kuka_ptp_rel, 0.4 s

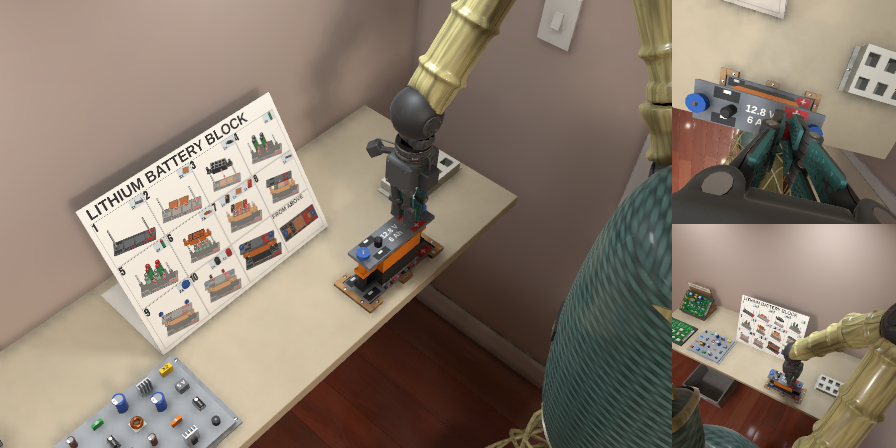R joints 152 23 17 137 -57 -35 78, 505 -193 986, 0 -1 -100, -35 -94 0, 9. Torso joints 643. Camera 238 683 1964, 28 -60 -75, -91 -42 0

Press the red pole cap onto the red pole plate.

PTP_REL {A1 -0.37, A2 -0.35, A3 -0.31, A4 0.03, A5 -0.36, A6 0.65, A7 0.23}
GRIP(0.1)
